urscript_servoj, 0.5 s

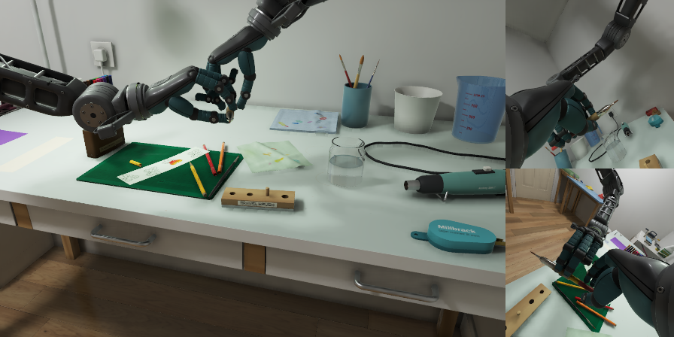R joints 84 31 -97 67 128 -73 -82, 565 -118 165, -7 -1 -100, -33 94 1, 20, tips 15 29 124, 23 64 125, 6 64 125, -10 40 66. L joints 60 28 -97 89 57 28 5, 503 -133 166, 29 -82 -50, -16 47 -87, 9, tips 16 -36 124, 22 -61 124, 4 -60 122, -10 -40 67. Torso joints 421. Base. Camera -123 -373 372, 86 27 -43, 29 -96 0
servoj([1.4623, 0.5407, -1.6961, 1.1702, 2.2305, -1.2811, -1.4235]) # right
rq_move(202) # right
set_thumb([0.015, 0.029, 0.124]) # right
set_index([0.023, 0.064, 0.125]) # right
set_middle([0.006, 0.064, 0.125]) # right
set_ring([-0.010, 0.040, 0.066]) # right
servoj([1.0433, 0.4830, -1.6966, 1.5540, 0.9907, 0.4808, 0.0827]) # left
rq_move(232) # left
set_thumb([0.016, -0.036, 0.124]) # left
set_index([0.022, -0.061, 0.124]) # left
set_middle([0.004, -0.060, 0.122]) # left
set_ring([-0.010, -0.040, 0.067]) # left
set_torso([0.421])
set_base([0.000, 0.000, 0.0000])

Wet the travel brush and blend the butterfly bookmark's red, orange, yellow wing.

servoj([1.4625, 0.5436, -1.6954, 1.1759, 2.2300, -1.2807, -1.4212]) # right
rq_move(252) # right
set_thumb([0.016, 0.042, 0.123]) # right
set_index([0.021, 0.055, 0.123]) # right
set_middle([0.004, 0.056, 0.122]) # right
set_ring([-0.010, 0.040, 0.067]) # right
rq_move(255) # left
set_thumb([0.017, -0.046, 0.121]) # left
set_index([0.022, -0.056, 0.122]) # left
set_middle([0.004, -0.056, 0.121]) # left
set_ring([-0.010, -0.040, 0.066]) # left
